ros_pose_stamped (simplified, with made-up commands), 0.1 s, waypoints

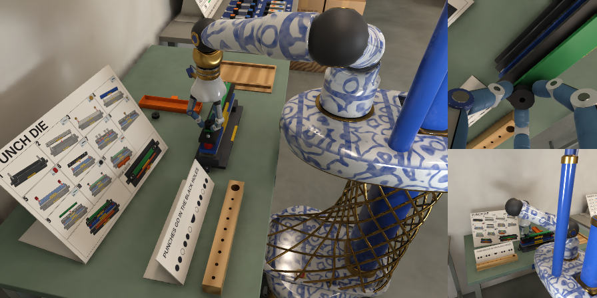R 423 118 956, 1 0 -100, -96 -28 -1, 26, tips 0 -21 147, 19 11 146, -18 10 146. Base. Camera 233 854 1530, 15 -73 -66, -98 -20 0
pose: {position: {x: 0.4225, y: 0.1182, z: 0.9564}, orientation: {x: -0.801, y: 0.598, z: -0.005, w: 0.001}}
gripper: {position: 0.0258}
thumb: {thumb_x: 0.0000, thumb_y: -0.0206, thumb_z: 0.1465}
index: {index_x: 0.0187, index_y: 0.0109, index_z: 0.1457}
middle: {middle_x: -0.0182, middle_y: 0.0095, middle_z: 0.1459}
base: {forward: 0.0000, left: 0.0000, turn_left: 0.000}

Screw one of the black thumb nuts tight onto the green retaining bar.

pose: {position: {x: 0.4216, y: 0.1193, z: 0.9576}, orientation: {x: -0.922, y: 0.386, z: -0.001, w: -0.001}}
gripper: {position: 0.0327}
thumb: {thumb_x: 0.0000, thumb_y: -0.0256, thumb_z: 0.1465}
index: {index_x: 0.0227, index_y: 0.0129, index_z: 0.1458}
middle: {middle_x: -0.0222, middle_y: 0.0125, middle_z: 0.1459}
base: {forward: 0.0000, left: 0.0005, turn_left: 0.000}
